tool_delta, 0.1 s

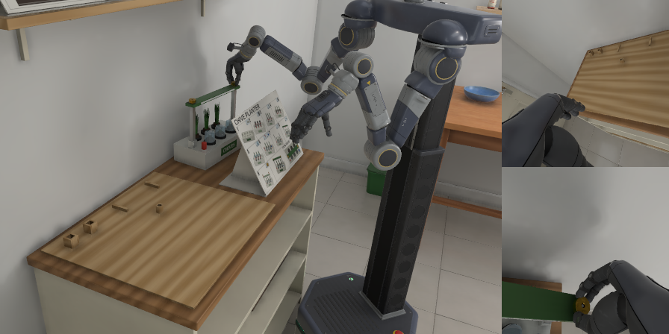R -43 560 1935, 0 100 -1, -61 0 79, 18, tips 14 30 124, 25 61 125, 6 64 125, -10 43 56, -22 42 51. L 203 510 1251, 0 100 0, 93 0 36, 96, tips 15 12 123, 21 -106 124, 4 -106 125, -13 -107 122, -28 -104 102. Base. Camera 835, 2 45 89, 100 -5 0

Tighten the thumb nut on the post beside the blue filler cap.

R499500500500499515485t506529488i497486494m499486494r500499500l500500500 L500500500 B500500500
